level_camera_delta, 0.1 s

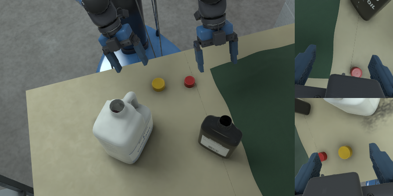R -118 836 519, 35 83 -44, -92 39 0, 86. L 148 829 505, 13 85 -51, -97 0 -24, 94. Camera 1006, -7 90 43, 100 8 0

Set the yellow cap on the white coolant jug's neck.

R521530517484465515496 L494513513491500498500
